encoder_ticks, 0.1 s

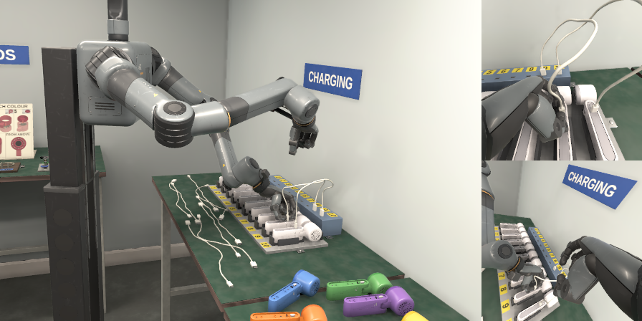R joints 47 50 -35 93 96 -66 -21, 613 -108 313, -13 24 -96, 49 86 15, 8, tips 17 29 108, 25 64 109, 6 44 75, -13 41 67. L joints 51 24 -92 74 4 -54 150, 615 -35 59, 27 -46 -85, -82 -56 5, 0, tips 17 -35 107, 24 -52 109, 6 -45 63, -14 -43 56. Torso joints 795. Base. Camera 439 -1430 627, 1 97 -25, 100 1 5
2581,2616,1648,3103,3135,1300,1814,8,17,29,108,25,64,109,6,44,75,-13,41,67,2632,2316,996,2888,2098,1436,3752,0,17,-35,107,24,-52,109,6,-45,63,-14,-43,56,795,0,0,2048

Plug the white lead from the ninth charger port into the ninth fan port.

2543,2636,1661,3123,3175,1260,1712,9,18,29,108,25,64,109,6,44,75,-13,41,67,2632,2318,996,2891,2099,1434,3750,0,17,-33,107,24,-53,109,6,-44,64,-13,-43,56,794,0,0,2048
